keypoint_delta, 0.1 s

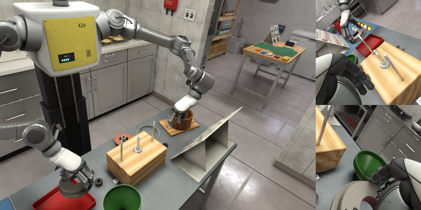R -244 689 485, 1 100 2, 96 0 -28, 101, tips 9 -9 133, 25 106 136, 7 110 135, -12 107 131. L 154 601 762, 0 100 0, 80 0 60, 46, tips 13 -20 134, 25 -81 136, 7 -82 135, -11 -43 71. Base. Camera 865, 6 56 83, 100 -10 0

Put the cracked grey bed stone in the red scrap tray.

R472536492516500496486499501t501554500i498471502m499483500r501492501 L500500500504500503497500498t500501500m500500500r500500500 B500500500
